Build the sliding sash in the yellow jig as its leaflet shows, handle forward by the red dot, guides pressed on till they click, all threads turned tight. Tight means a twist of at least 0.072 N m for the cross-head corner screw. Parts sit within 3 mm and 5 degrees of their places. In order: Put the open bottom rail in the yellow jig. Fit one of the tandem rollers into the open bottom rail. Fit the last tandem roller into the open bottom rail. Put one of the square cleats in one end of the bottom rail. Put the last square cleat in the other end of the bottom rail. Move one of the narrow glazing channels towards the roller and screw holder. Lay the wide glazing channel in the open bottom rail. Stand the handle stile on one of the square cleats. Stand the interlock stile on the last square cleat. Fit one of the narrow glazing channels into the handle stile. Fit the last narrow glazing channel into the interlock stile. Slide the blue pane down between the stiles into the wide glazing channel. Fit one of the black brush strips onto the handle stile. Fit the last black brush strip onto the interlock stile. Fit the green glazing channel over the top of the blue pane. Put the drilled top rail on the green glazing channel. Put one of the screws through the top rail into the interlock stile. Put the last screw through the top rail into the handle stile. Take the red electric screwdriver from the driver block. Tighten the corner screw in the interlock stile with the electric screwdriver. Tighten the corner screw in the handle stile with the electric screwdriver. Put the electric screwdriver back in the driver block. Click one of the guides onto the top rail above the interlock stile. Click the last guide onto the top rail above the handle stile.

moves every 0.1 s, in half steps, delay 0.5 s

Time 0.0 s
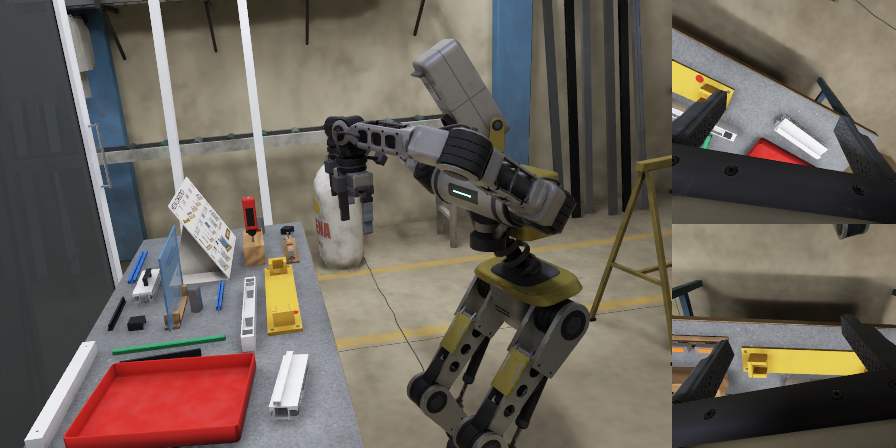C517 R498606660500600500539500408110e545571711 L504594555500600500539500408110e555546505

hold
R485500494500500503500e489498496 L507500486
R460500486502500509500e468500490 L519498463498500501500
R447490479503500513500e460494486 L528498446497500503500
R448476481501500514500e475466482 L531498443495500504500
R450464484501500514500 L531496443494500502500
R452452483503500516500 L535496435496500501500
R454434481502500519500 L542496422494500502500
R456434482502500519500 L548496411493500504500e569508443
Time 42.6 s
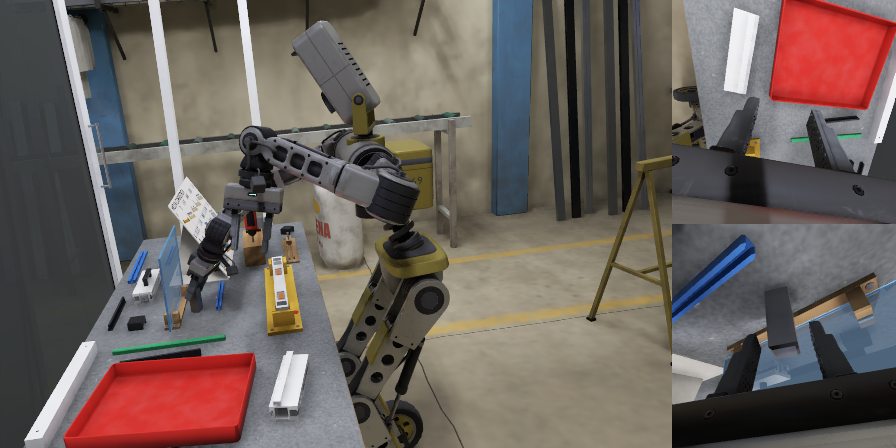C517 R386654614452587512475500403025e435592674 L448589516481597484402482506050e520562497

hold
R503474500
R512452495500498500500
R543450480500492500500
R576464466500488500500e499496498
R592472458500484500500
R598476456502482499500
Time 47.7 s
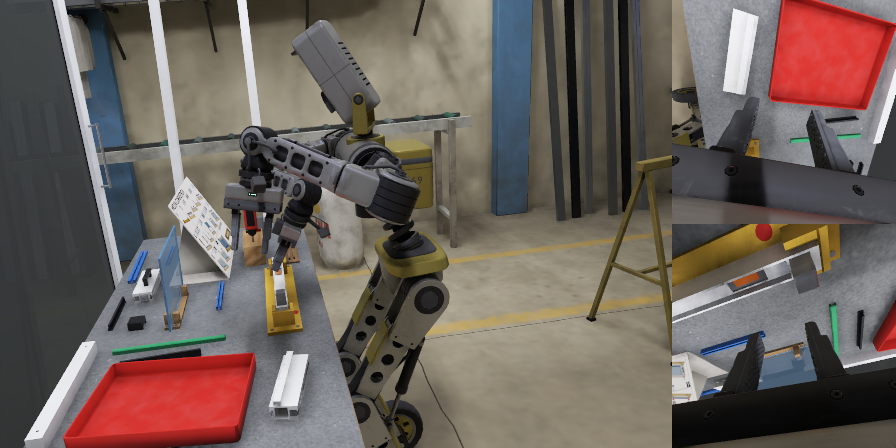C517 R448627599454589501494498400043e434568661 L448589516481597484402482506050e520562497

R484456591497538490500e517454600
R484464594497536490500e523470603
R484474596497536490500
R482482598495538491500
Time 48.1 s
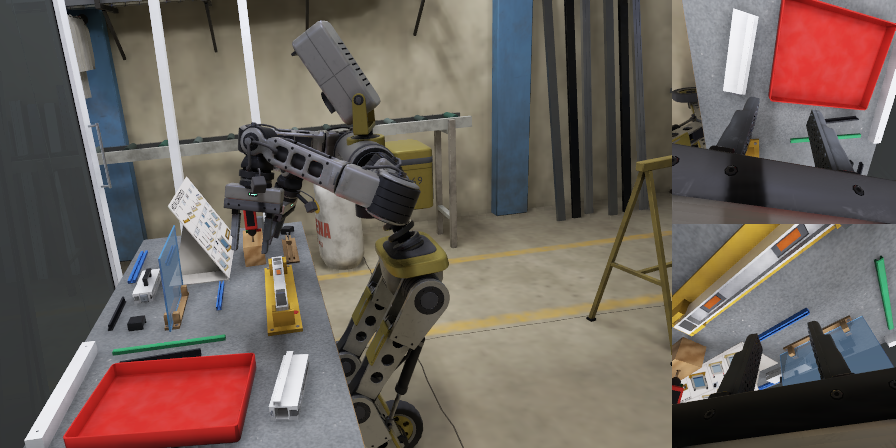C517 R445615618463592511467498406051e434553679 L448589516481597484402482506050e520562497

R482490598495538494500
R482496601495536494500
R482500601494536492500
R482502601492538494500
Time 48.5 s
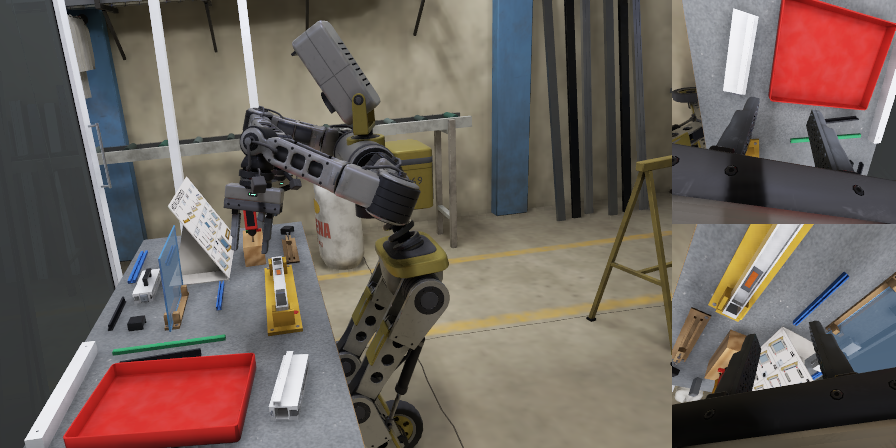C517 R442606638474595516442498418051e438547701 L448589516481597484402482506050e520562497

R480502602493536495500
R479500603493536495500e580526582
R479500603492536496500e583524569
R480500605490536498500
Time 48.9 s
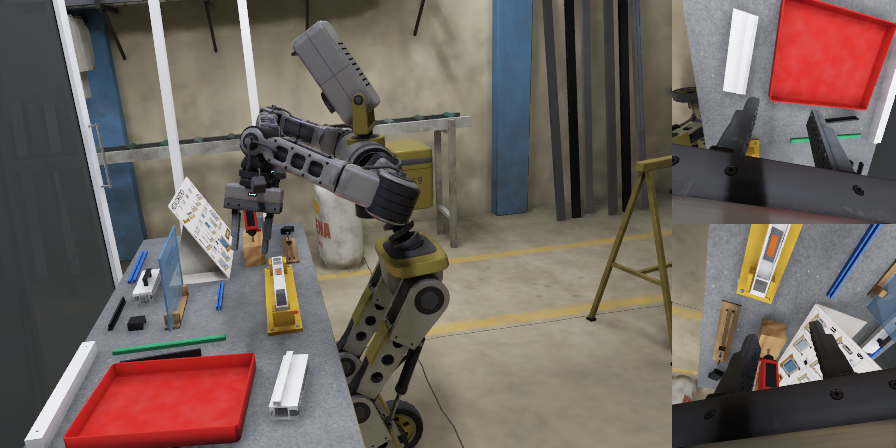C517 R438604660484597517422499438051e449552725 L448589516481597484402482506050e520562497

R480500605490536498500
R477500604492536499500
R477500604492536499500
R479502603492536499500
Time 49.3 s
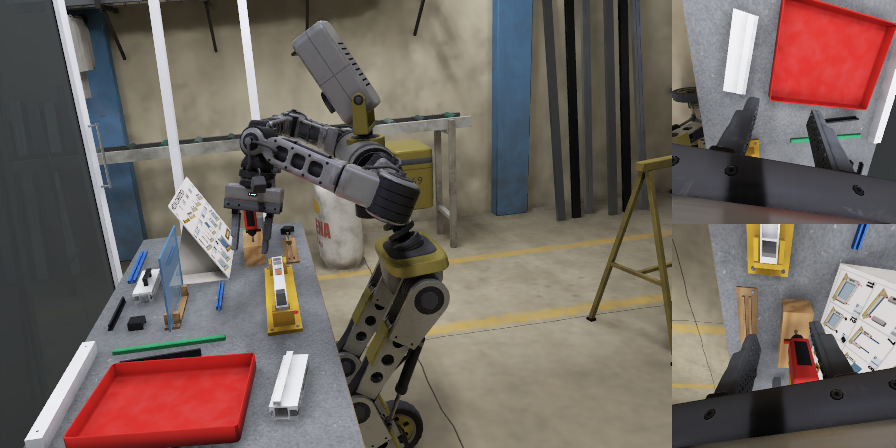C517 R434604682493599514408499462051e466558743 L448589516481597484402482506050e520562497

R477508604493534498500
R477514604494530499500
R477526602494522499500
R479538597497516500500
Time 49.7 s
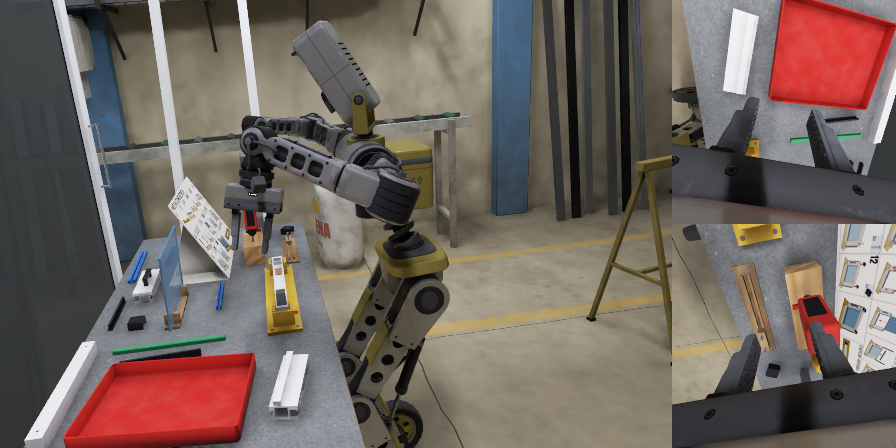C517 R429604705497600507401498488051e482565752 L448589516481597484402482506050e520562497

R480552592498510501500
R479560587
R479566585500502500500
R479568585
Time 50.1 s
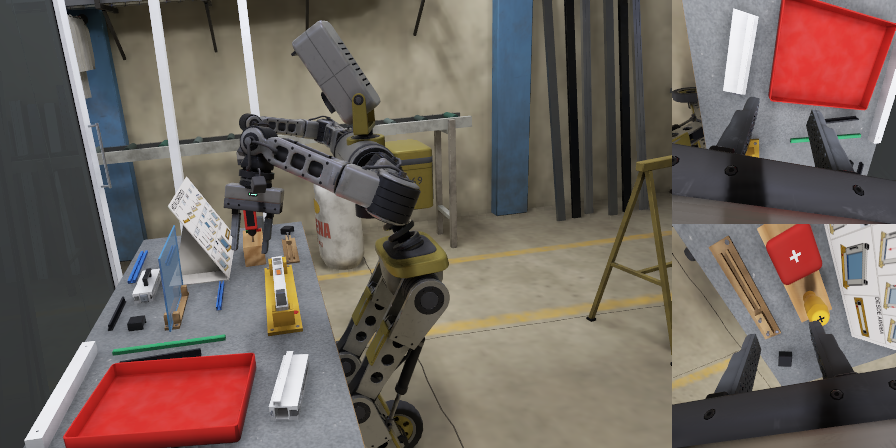C517 R425606728500600501401500512051e490568754 L448589516481597484402482506050e520562497

R479568585
R479568582
R480566579
R480562573
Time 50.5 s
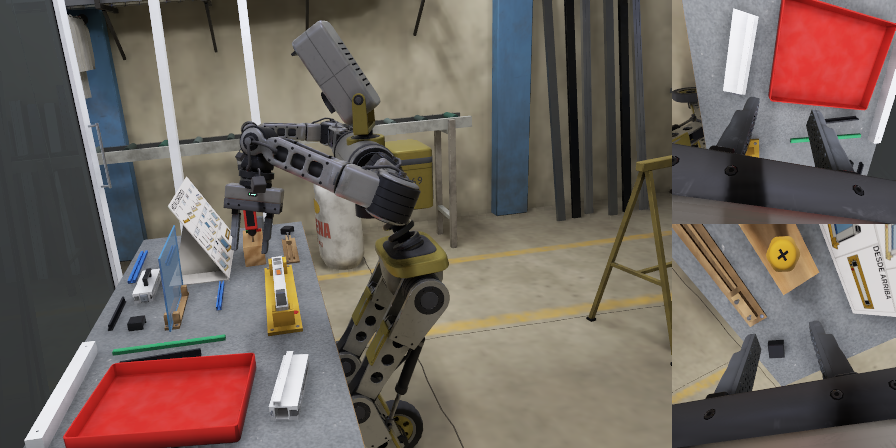C517 R420618748500600499402500519051e492570754 L448589516481597484402482506050e520562497

R484550560
R487534541
R491518520
hold
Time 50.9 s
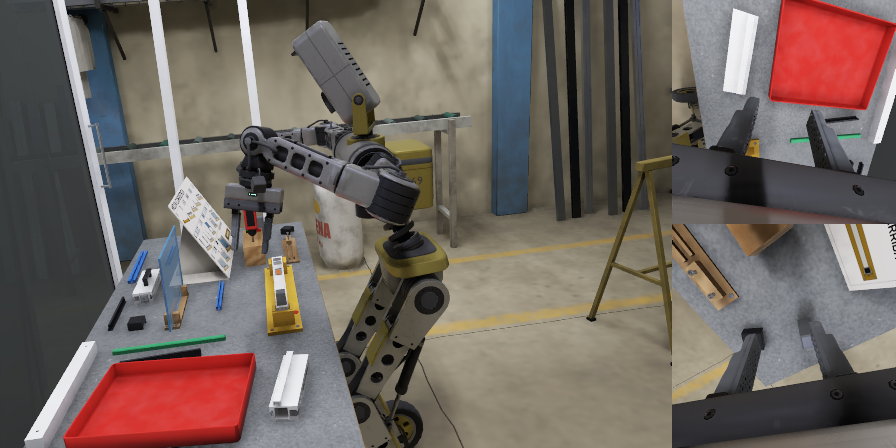C517 R417633766501600499402501519051e486570753 L448589516481597484402482506050e520562497

hold
hold
R499518498501500502500e496496501
R500536500
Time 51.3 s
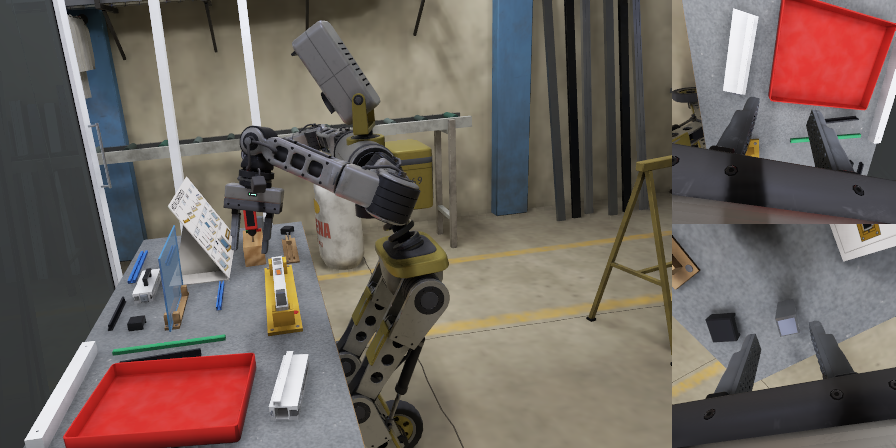C517 R414642778500600499402501519051e478572751 L448589516481597484402482506050e520562497

R500542500
R503542500
R500538500
R500532500
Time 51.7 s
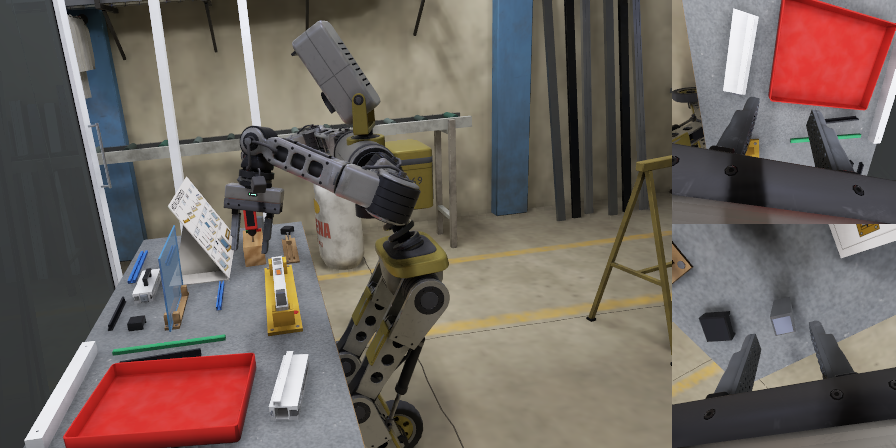C517 R414643778500600500402500519051e478572750 L448589516481597484402482506050e520562497

R499520498
hold
hold
R500500500500500500460
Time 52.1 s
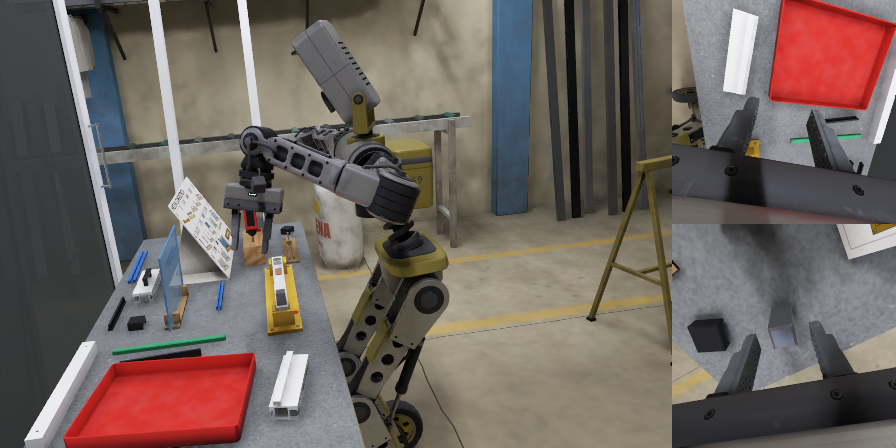C517 R414652778500600500402500519051e476574749 L448589516481597484402482506050e520562497

R500500500500500500460
R500500500500500500470
hold
hold
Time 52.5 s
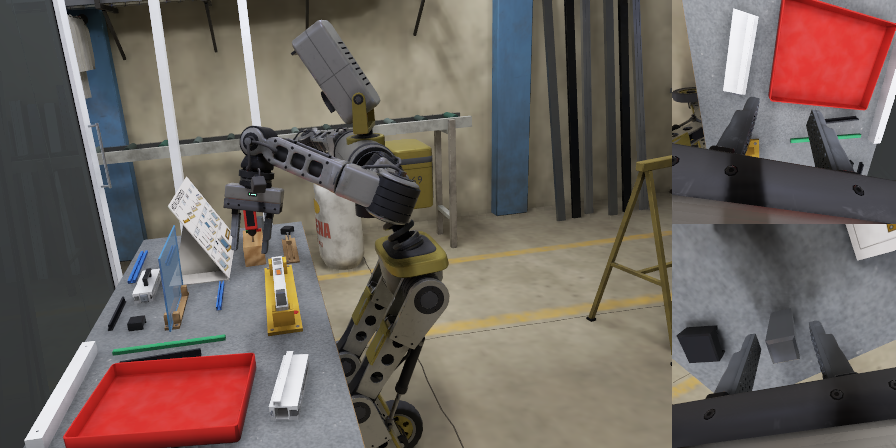C517 R414655778500600500402500519051e475575749 L448589516481597484402482506050e520562497

hold
R500476500
R500448500500498500500
R504422499
R507408499500496500500
R509400498500494500500
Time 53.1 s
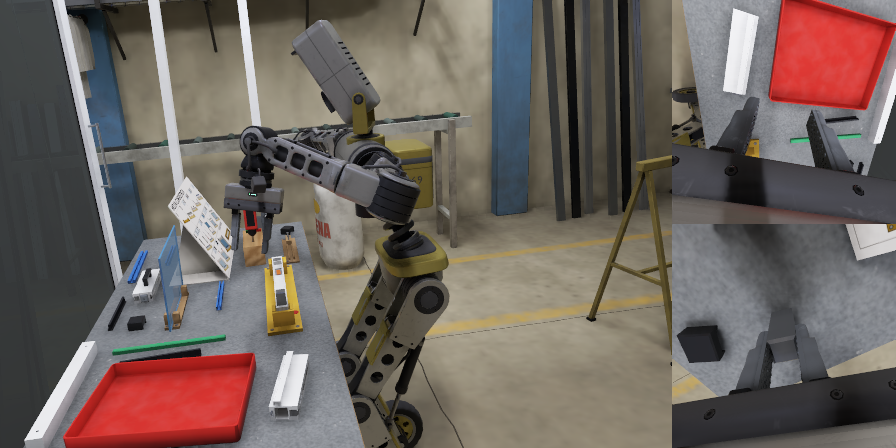C517 R414655778500600500402500519024e475575749 L448589516481597484402482506050e520562497

R511400494502494499500
R515404477500494497500
R518412459499492498500
R522434435500492500500
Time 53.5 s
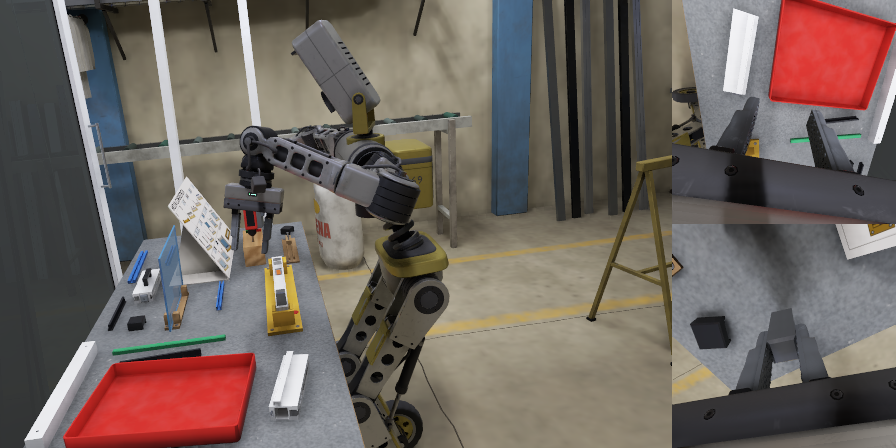C517 R414643778499600500402499518024e481571751 L448589516481597484402482506050e520562497

R525460414500492500500
R525482402499492498500
R524494397499492498500
R526502396497494500500
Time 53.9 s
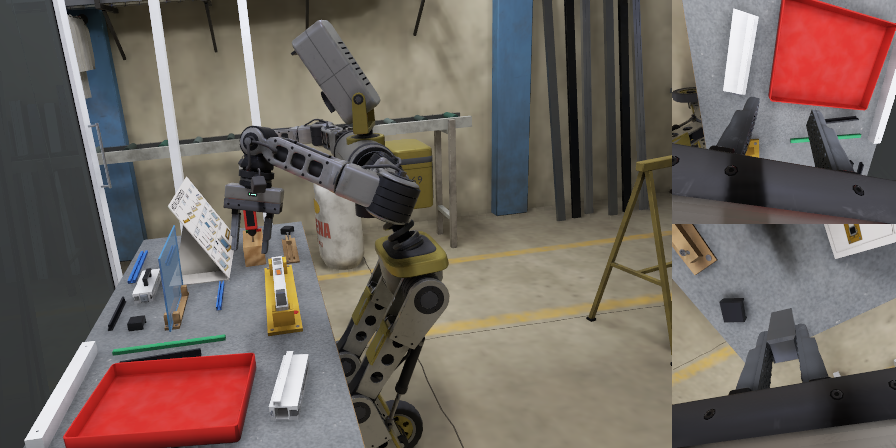C517 R417621775500600501401500513024e487568753 L448589516481597483402482506050e520562497

R526502396497494500500e510508502
R524504394497494497500e500506500
R524506394497494497500e492500499
R524512394497492500500e487496497
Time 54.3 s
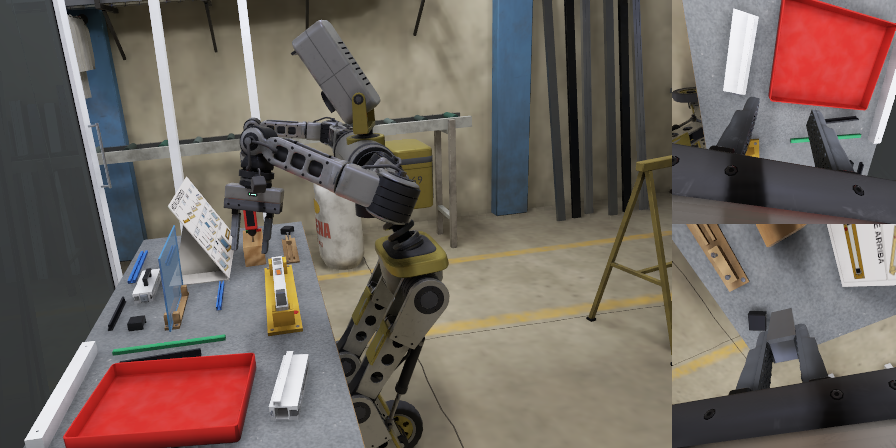C517 R422613756499600502400499507024e495569755 L448589516481597484402482506050e520562497

R524518394497492500500
R521524397499494498500
R520528398499494498500 L500500500
R520532398497494500500e451488488 Le501500502
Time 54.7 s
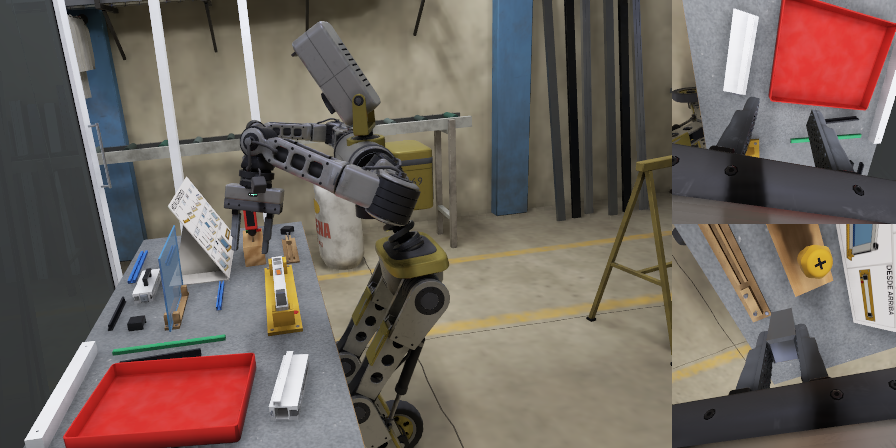C517 R428614734500600501400500502024e496570755 L448589516481597484402482506050e520562497

R520534401497494500500e445486480
R518534402499494498500e433490478
R518536402499494498500e425490469
R518534402498492501500
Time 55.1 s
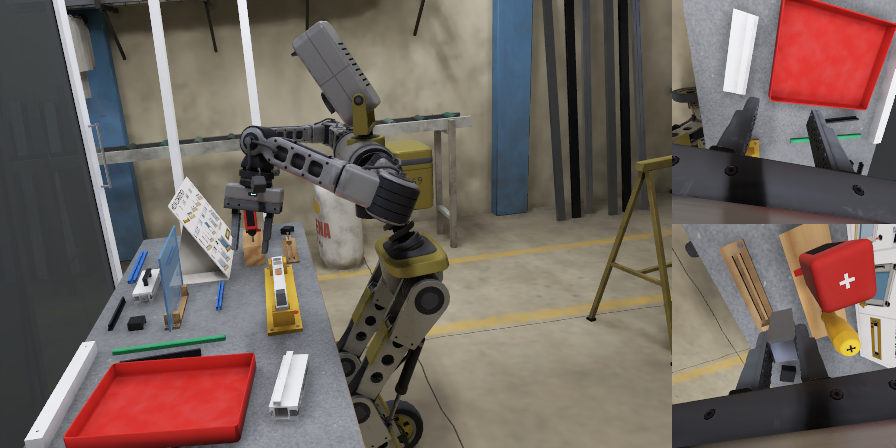C517 R433618712500600501400500497024e489569754 L448589516481597483402482506050e520562497

R519534404498492501500
R519536409499494498500
R515536423499496498500
R509536454
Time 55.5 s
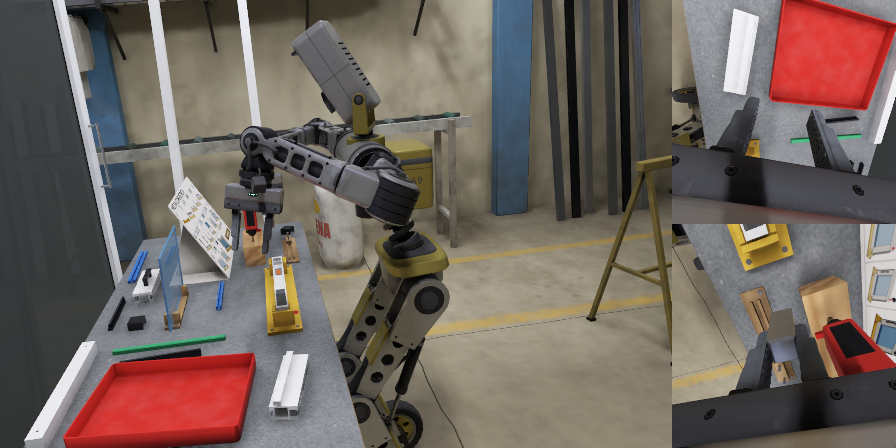C517 R437625691500600501400500493024e475567749 L448589516481597483402482506050e520563497

R503536482498498501500
R500522497
hold
R500500500
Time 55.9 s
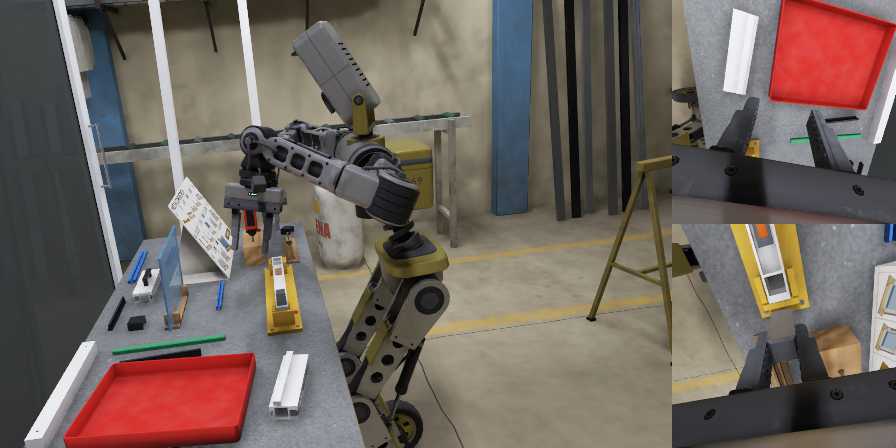C517 R440633671500600501401500488024e457567738 L448589516481597483402482506050e520563497

hold
hold
R501508502500502500500
R503516503
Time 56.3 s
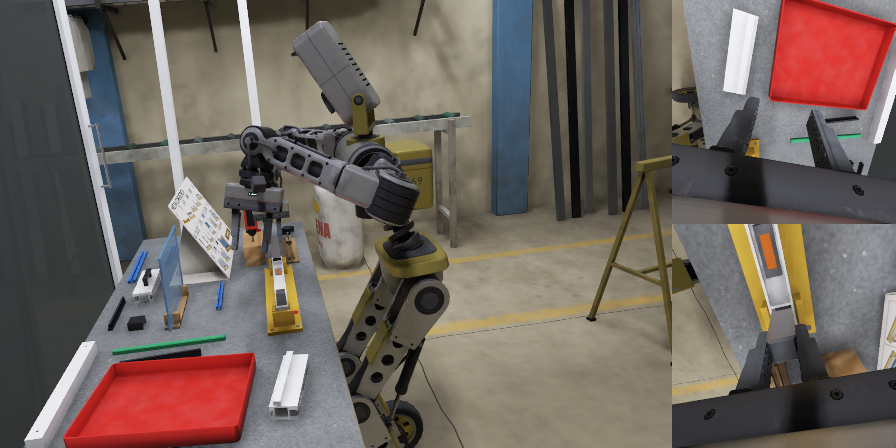C517 R441639666500600500401500487024e455569736 L448589516481597484402482506050e520563497

R501520502
R500520500
R500526500
R500530500
R500532500
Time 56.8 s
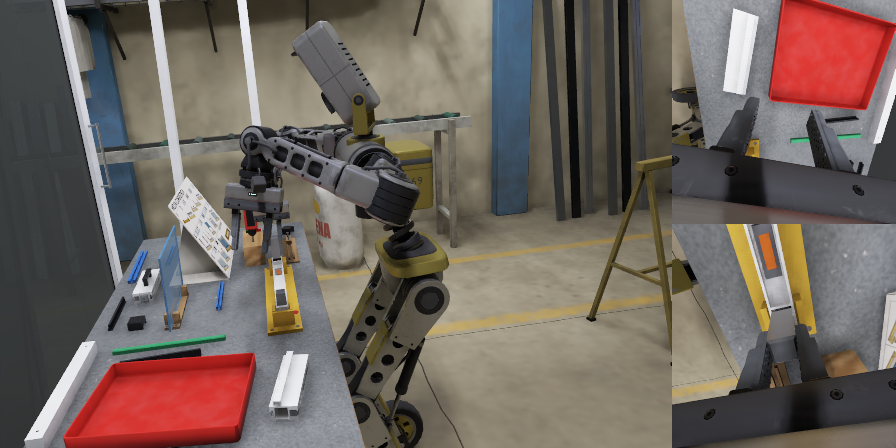C517 R442640667500600500401500488024e455570736 L448589516481597484402482506050e520563497

R500528500
R500518500
hold
hold
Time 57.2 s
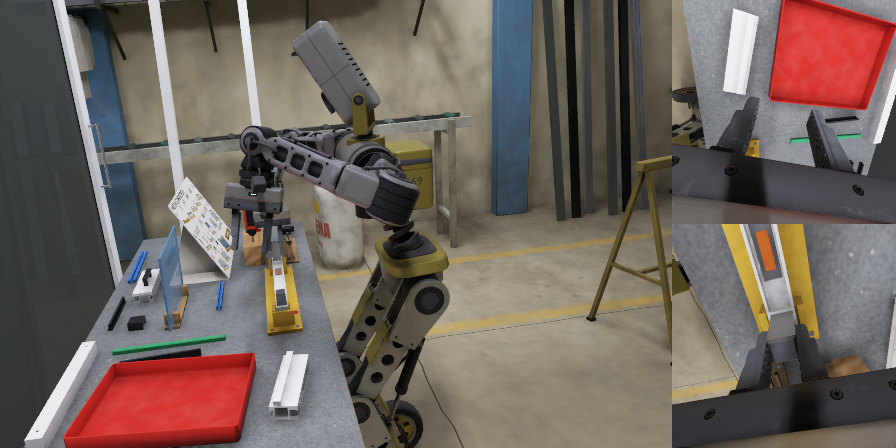C517 R442646667500600500401500488024e455572735 L448589516481597484402482506050e520563497

hold
R500502500500500500519
hold
hold
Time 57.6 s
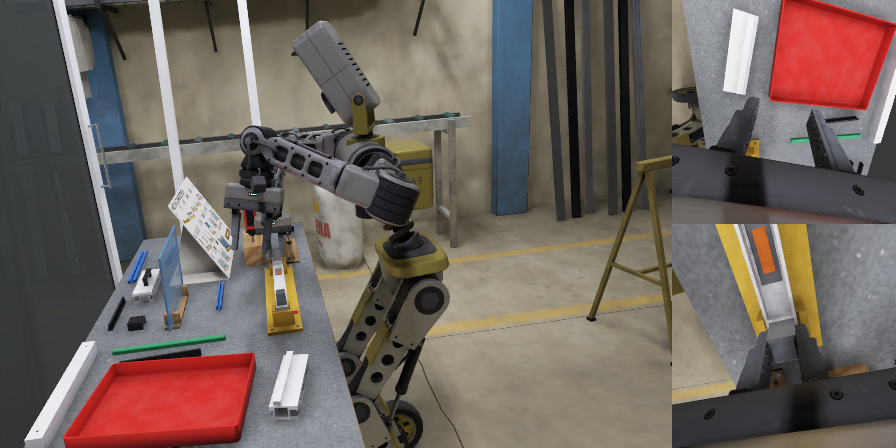C517 R442650667500600500401500488024e454574735 L448589516481597484402482506050e520563497

hold
hold
hold
R500476500e501486502
R500452503e506474508
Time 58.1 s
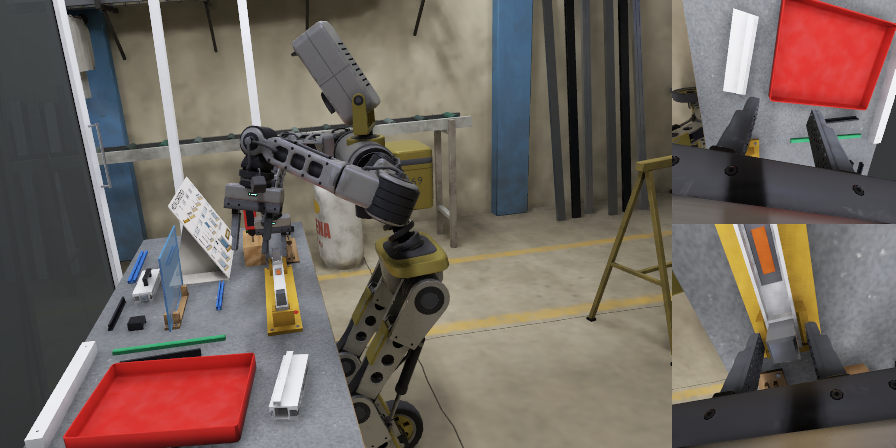C517 R442650667500600500401500488043e454574735 L448589516481597484402482506050e520563497

R498438507e511470514
R494432515500502503500e520470518 Le503498500
R485430536502504506500
R478430555504506507500
R472432567504506507500
R472432570505506509500
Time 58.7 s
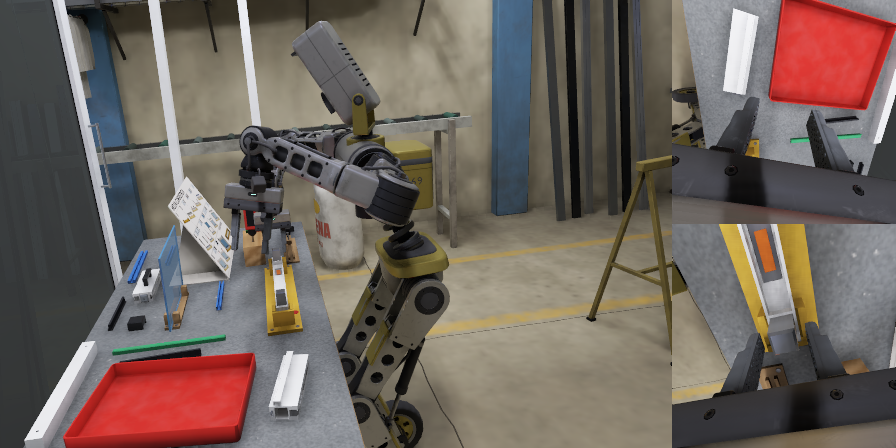C517 R441643667500600500401500488043e456570736 L448589516481597484402482506050e520562497

R472432570505508509500
R472432570505508509500
R470434571505506509500
R470434571505506509500
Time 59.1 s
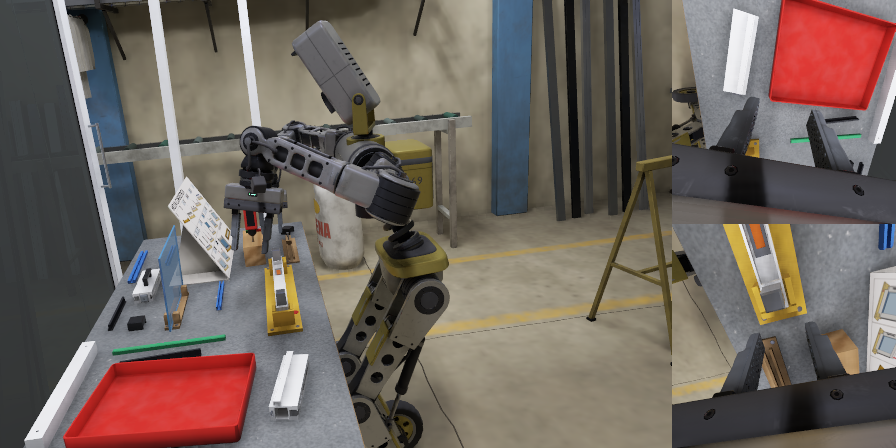C517 R438628676495600501401495491043e466565744 L448589516481597484402482506050e520562497

R472434570505506509500
R472434570505508509500
R472436567505508509500
R476440562505506509500
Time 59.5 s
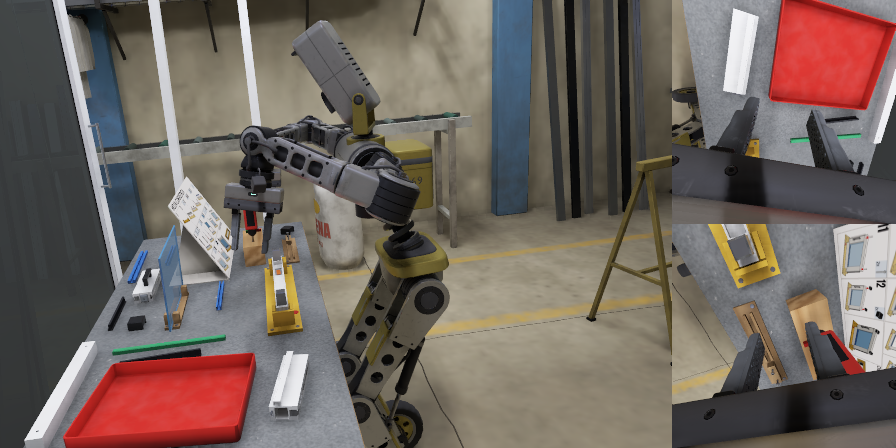C517 R432613691488599505401489496043e478564750 L448589516481597484402482506050e520562497

R480452548504504507500
R487468534504504505500
R493484516
R497494505
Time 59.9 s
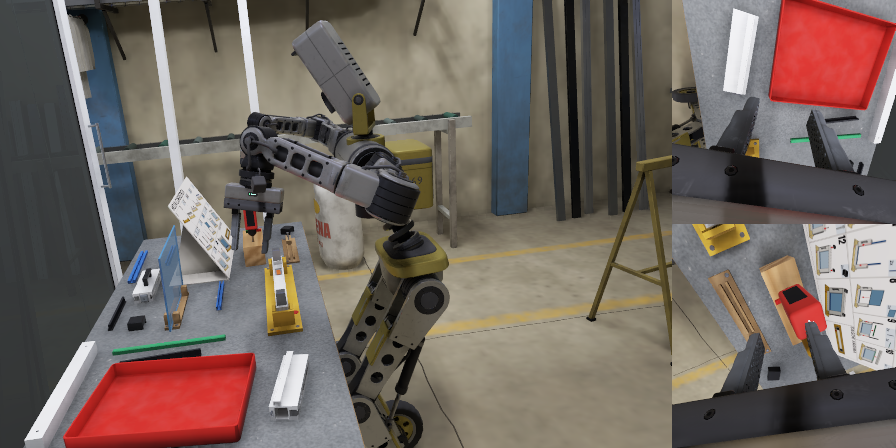C517 R426599707482598508402482501043e484565752 L448589516481597484402482506050e520562497

hold
hold
R500498503508500501500
R498496510518500503500
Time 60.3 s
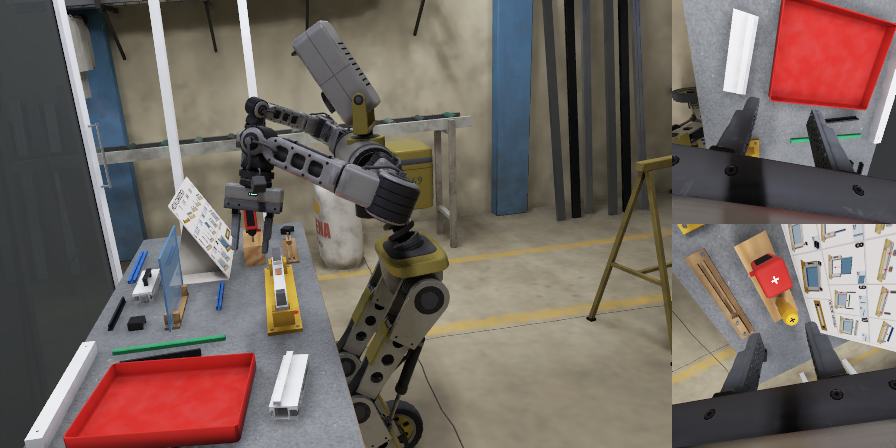C517 R422589716478597511403478503043e485564753 L448589516481597484402482506050e520562497

R497492515527500504500
R497490518532500505500
R498488520535500505500e486482493
R498488520535500505500e491478495
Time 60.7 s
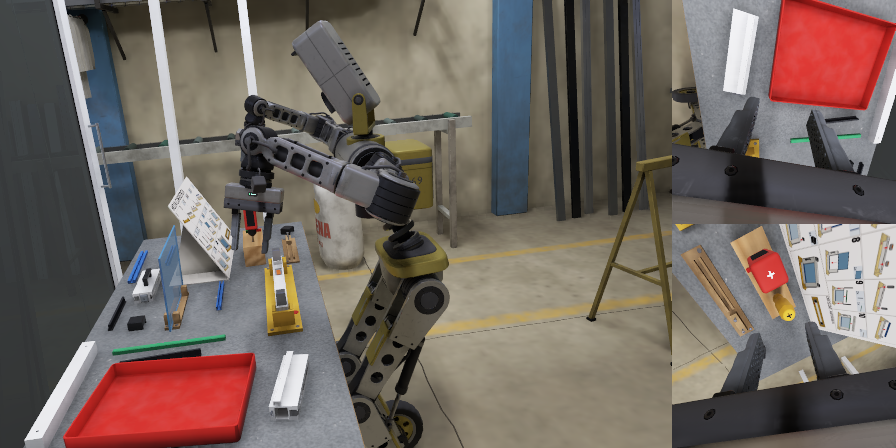C517 R422589716478597512403477503043e484564752 L448589516481597484402482506050e520562497

R498486517532500505500e491472492
R497490515531500503500e494466492
R499490514525500502500e498470494
R499492511518500503500e498480494
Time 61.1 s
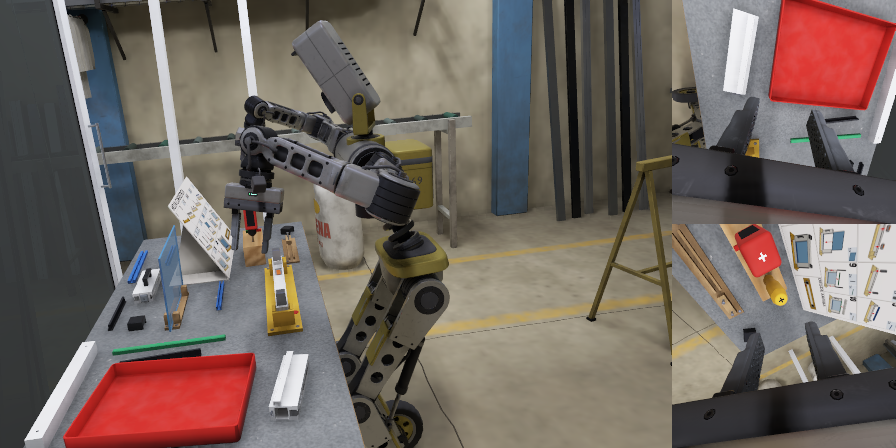C517 R421587720475591532403474498043e481562751 L448589516481597484402482506050e520562497

Re500488497
R500500500503500500500
R500500500
hold
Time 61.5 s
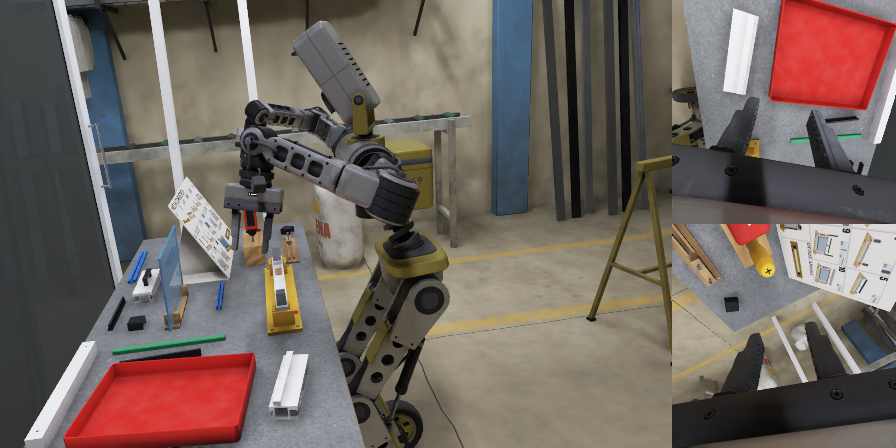C517 R421585723472580553404473491043e480555750 L448589516481597484402482506050e520562497

hold
B499500496
B498500490
B497500483
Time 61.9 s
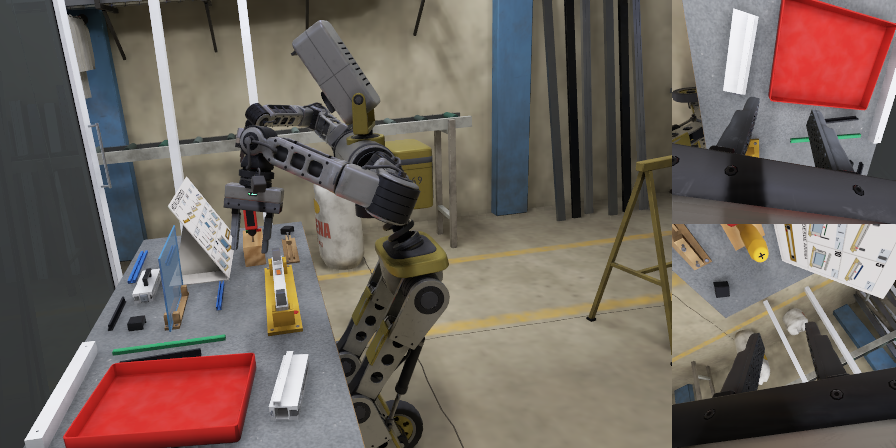C517 R421584724471577557405472489043e480554749 L448589516481597484402482506050e520562497

B496500477
R501500502 L498500501 B495500470
B494500464
B493500457
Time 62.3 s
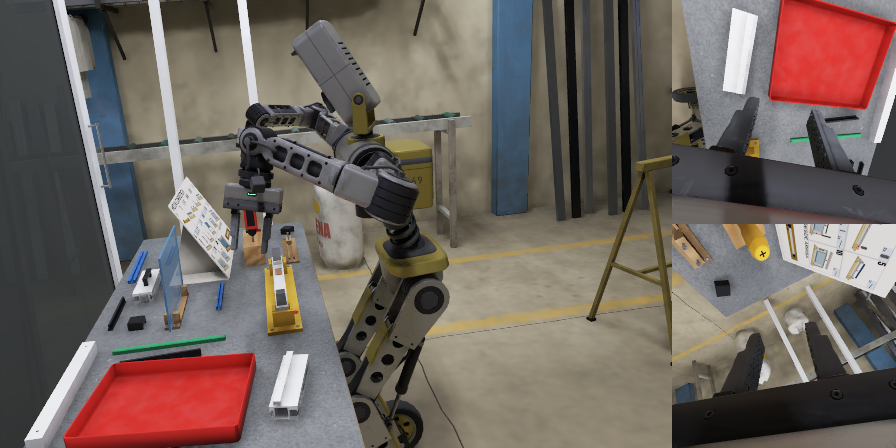C517 R422584726472577558404472491043e482554750 L447589517481597484402482507050e519562497

B491501452
B490501446
R503500500 L500500500 B490501441
B489500436
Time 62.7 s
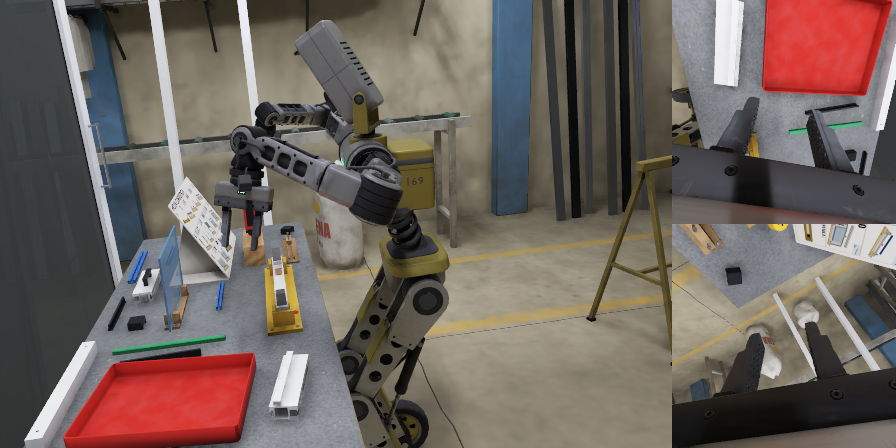C517 R433584735477577560404472499043e495554754 L440589524479597486403482516050e509562498

B488500432
B488501428
B487501425
L498500501 B487501422
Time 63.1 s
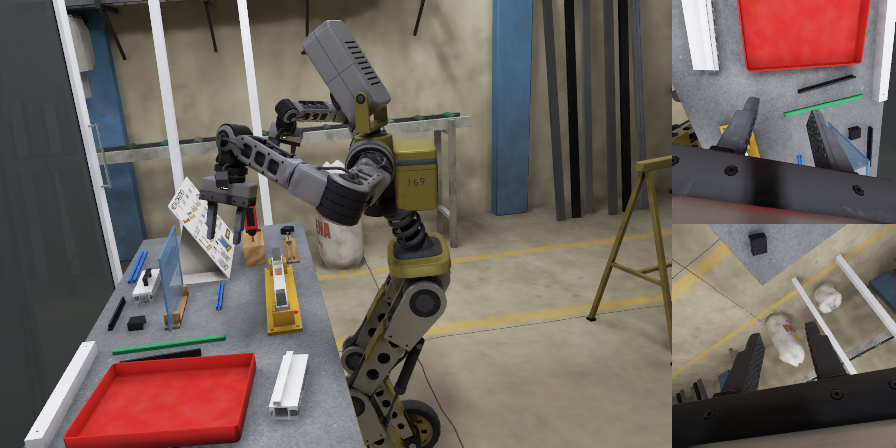C517 R456584749487577563405472515043e520554757 L428589540477597489407482531050e492562503

B486501419
B486501417
B485501416
B485501416
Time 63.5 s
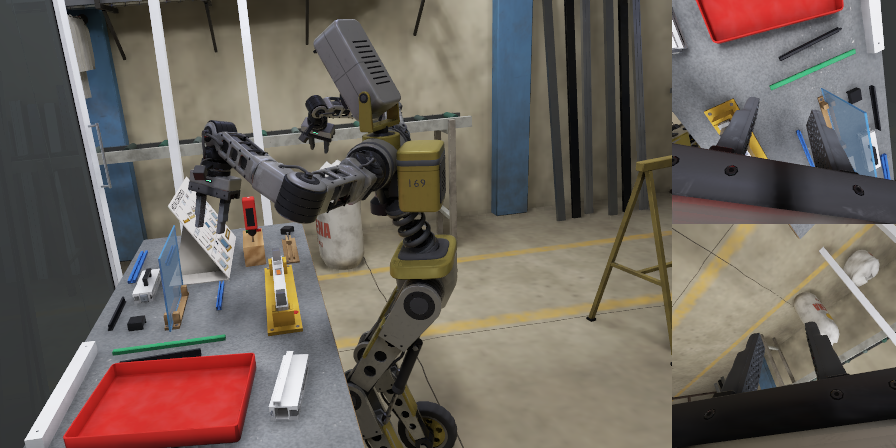C517 R489584761501577564410472535043e553554756 L417589563476597494416482550050e472562513

B485501416
B486502416
B486502417
B486501419
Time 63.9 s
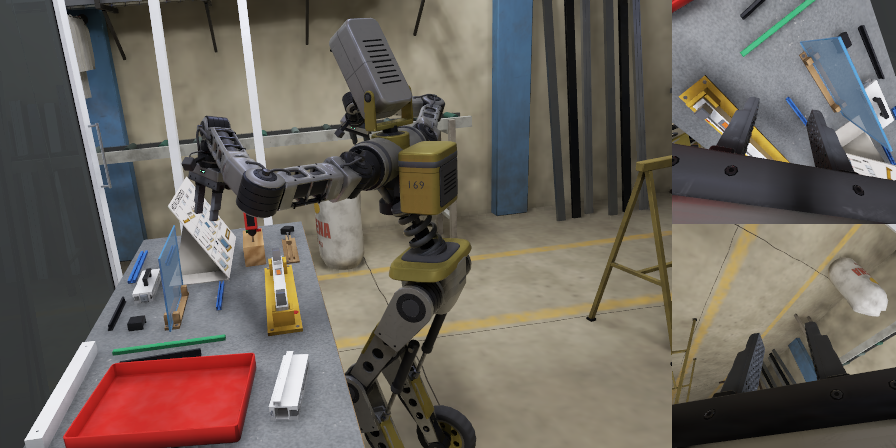C517 R530584766517577562422472556043e590554745 L410589593475597500431482570050e451562531

B486500421
B487501424
B488501427
B488501430
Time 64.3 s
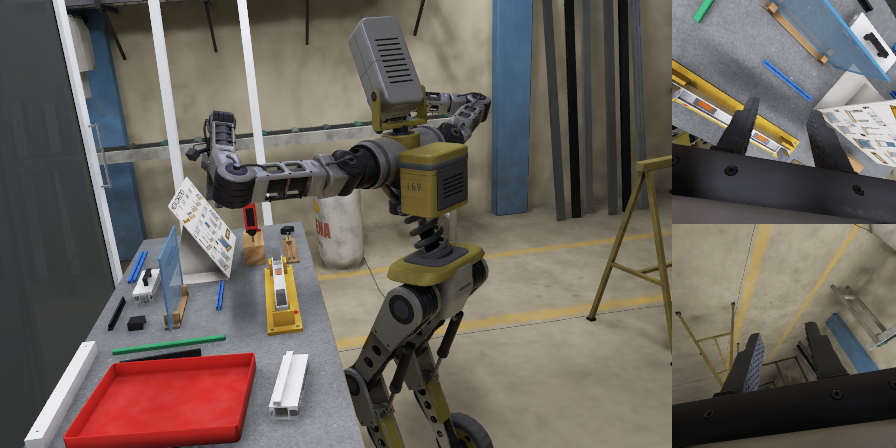C517 R571584760532577555438472574043e624554725 L411589623476597507451482585050e435562553

B489501434
B490501440
L499500498 B490500445
B491500450
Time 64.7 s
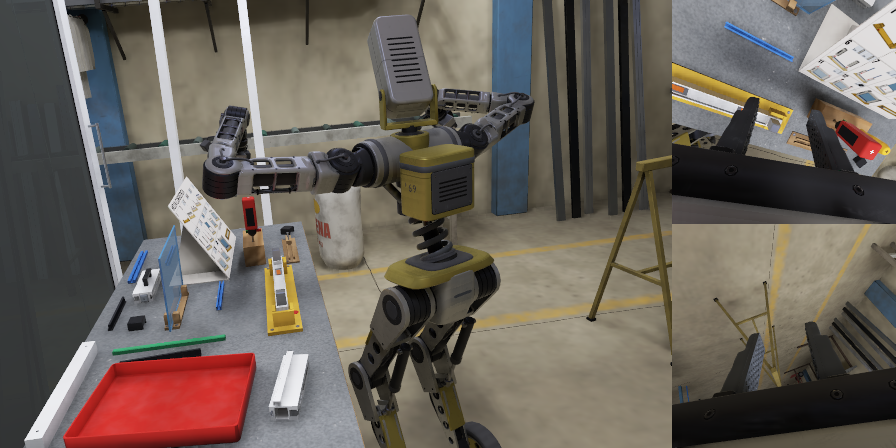C517 R606584747544577547457472586043e650554699 L419589650478597512472482594050e426562576

B492500455
R498500501 B494500462
L499502498 B495500468
B496500475
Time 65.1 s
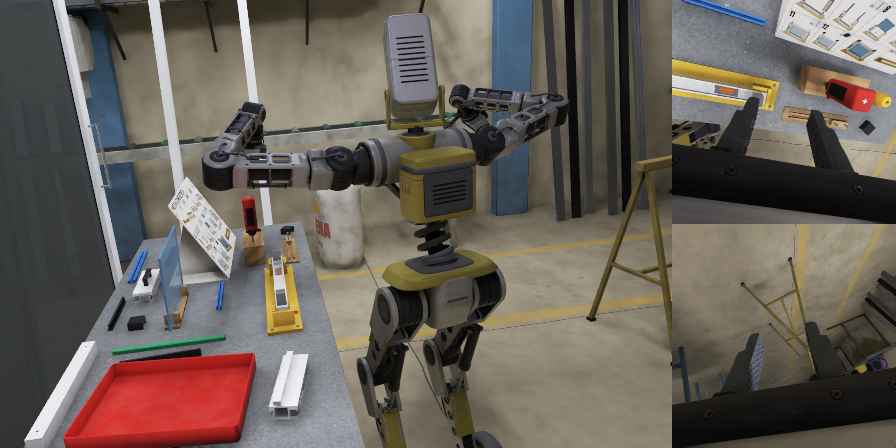C517 R631584730552577538474472592043e665554675 L430589669481597516490482598050e423562595

L499500498 B496500481
B498500488
R498500501
R497500503 B502500499
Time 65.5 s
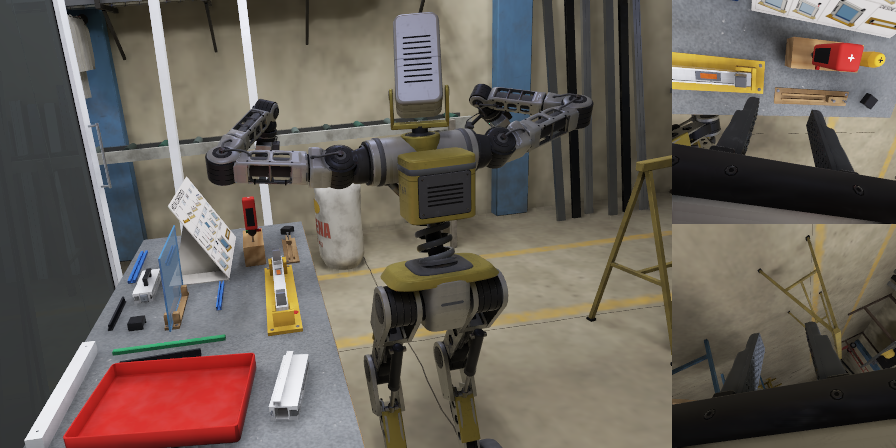C517 R646584717556577531485472595043e673554659 L438589681483597518502482598050e422562608

B507500500
B513500500
B518500500
B523500500
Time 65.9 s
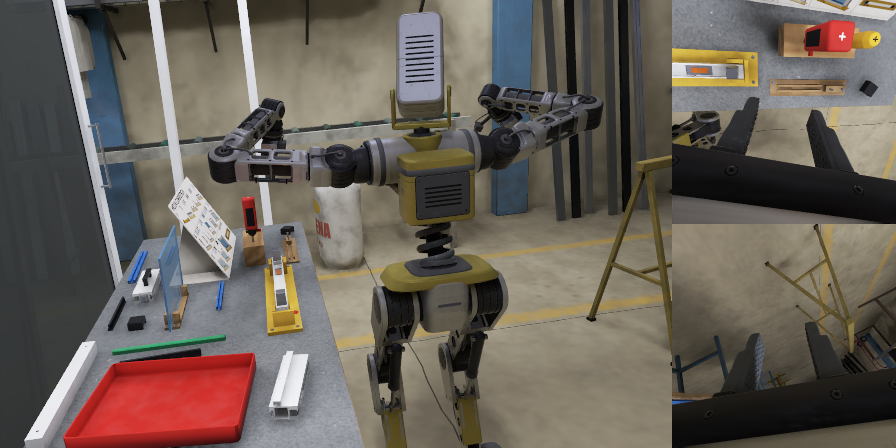C517 R650584712557577529489472595043e675554653 L441589684483597519505482598050e423562612

B529500500
B534500500
B539500500
B543500500
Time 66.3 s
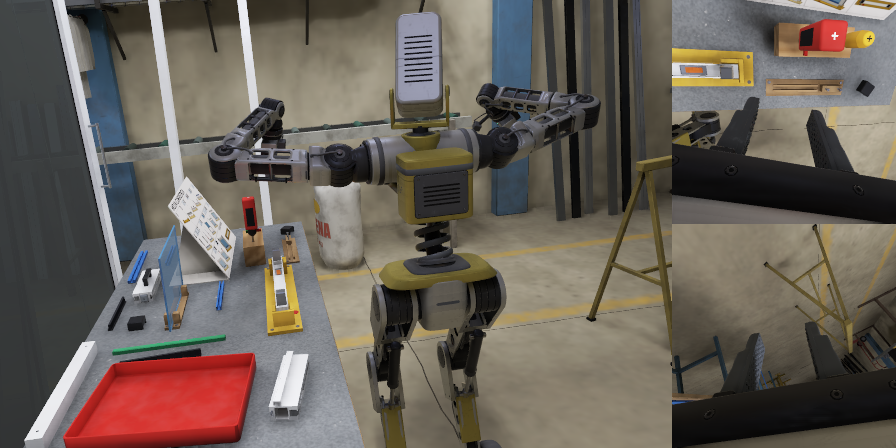C517 R649584717557577529489472595043e674554658 L441589689483597519505482598050e422562617

B548500500
B552500500
B556500499
B559500499
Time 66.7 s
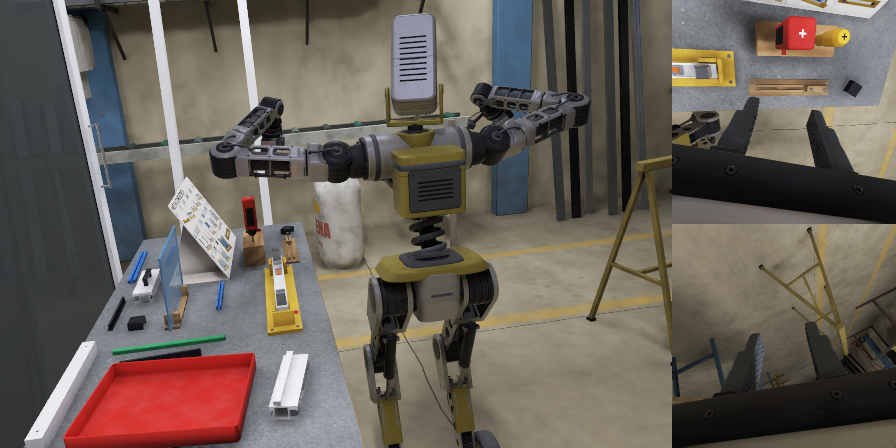C517 R647584731557577529489472595043e672554672 L439589703483597519505482598050e420562631

B562500500
B565500500
B568500500
B570500500
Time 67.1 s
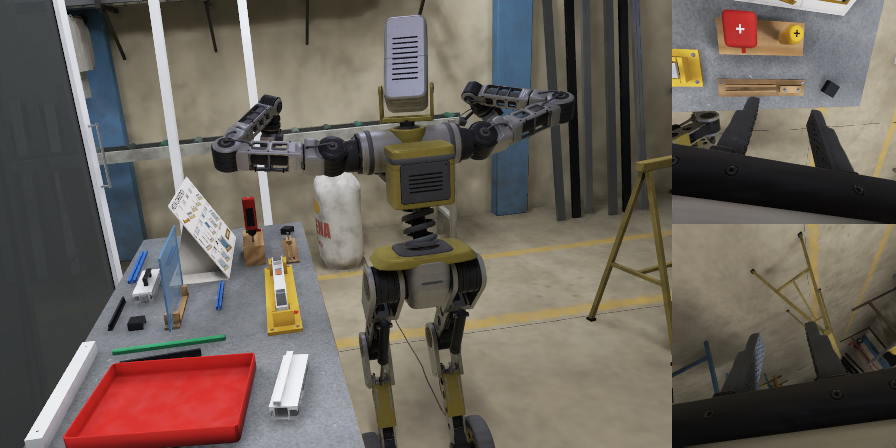C517 R644584753557577529489472595043e669554694 L436589725483597519505482598050e417562654

B571500500
B572500500
B574500500
B574500499
